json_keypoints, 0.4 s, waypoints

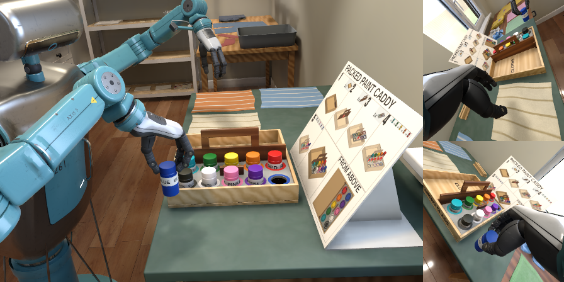R 484 -111 145, -4 9 -99, 89 46 0, 29, tips 15 22 124, 21 65 126, 4 67 125. L 493 412 204, 0 0 -100, -68 73 0, 54, tips 15 -12 124, 22 -81 126, 4 -81 126. Base. Camera 719 -767 518, -19 89 -42, 98 17 -7
{"right": {"points": [489.5, -121.9, 264.8, 462.7, -122.0, 145.3, 505.9, -99.6, 145.5], "thumb": [14.7, 22.5, 124.4], "index": [21.4, 65.1, 125.7], "middle": [3.7, 67.2, 124.9]}, "left": {"points": [492.6, 411.7, 323.9, 467.4, 439.1, 204.1, 517.7, 385.4, 203.8], "thumb": [14.8, -12.5, 124.5], "index": [21.6, -81.1, 125.5], "middle": [3.8, -81.0, 125.7]}, "base": [0.0, 0.0, 0.000]}

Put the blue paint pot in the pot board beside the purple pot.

{"right": {"points": [623.3, -49.8, 276.3, 604.5, -44.5, 156.7, 636.3, -32.6, 157.1], "thumb": [16.8, 39.7, 120.4], "index": [20.6, 53.4, 122.0], "middle": [3.9, 62.6, 123.3]}, "left": {"points": [492.7, 411.7, 323.8, 467.4, 439.2, 204.0, 517.9, 385.3, 203.7], "thumb": [14.8, -12.2, 124.5], "index": [21.5, -80.4, 125.5], "middle": [3.8, -80.6, 125.7]}}
